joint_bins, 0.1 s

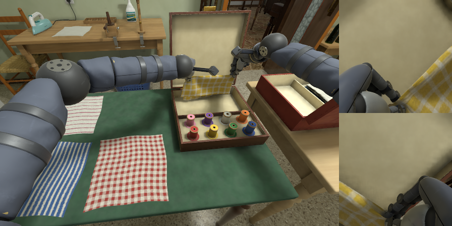R joints 91 39 -88 65 -108 49 -156, 759 -266 953, 17 2 -99, 98 14 17, 0, tips 16 38 125, 24 49 125, 8 48 126, -10 43 56, -22 42 51. L joints 96 5 -105 65 43 -49 77, 739 -64 938, 37 -7 -93, -91 16 -38, 0, tips 16 -39 125, 19 -51 126, 6 -45 63, -10 -43 56, -22 -42 51. Torso joints 607. Base. Head 2 45. Camera 131 3 1321, 71 2 -71, 3 -100 0

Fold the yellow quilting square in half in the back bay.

128 127 128 126 128 128 127 0 128 128 128 128 128 128 128 128 128 128 128 128 128 128 128 128 128 128 126 129 129 127 0 128 128 128 128 128 128 128 128 128 128 128 128 128 128 128 128 128 128 128 128 128
